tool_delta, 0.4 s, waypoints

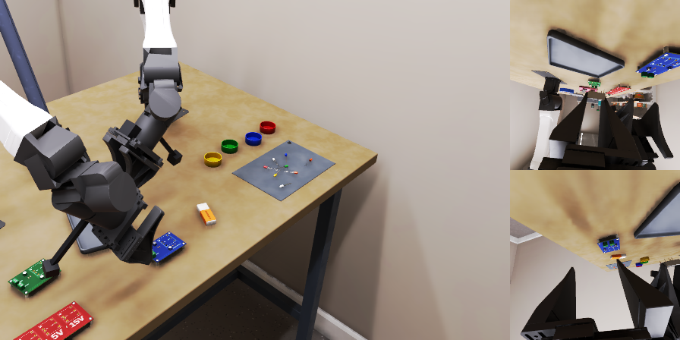R -160 671 708, 54 71 45, -65 1 76, 71. L -206 664 862, -51 63 -58, 74 -4 -68, 24. Camera 1600, 4 57 82, 100 -7 0

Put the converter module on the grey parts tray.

R505483467506500506504 L487473547502506498490
